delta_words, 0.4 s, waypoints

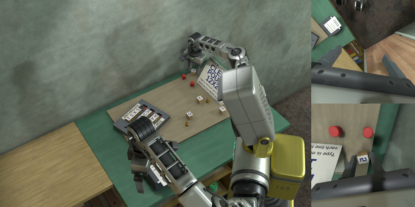R 149 1412 1524, 0 100 0, -77 0 63, 37. L -70 1005 635, 0 100 0, -23 0 -97, 110. Base. Camera 1453, -3 74 67, 100 4 0

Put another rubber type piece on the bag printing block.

R right 0 tipaway 0 close 37 L near 1 B500500500
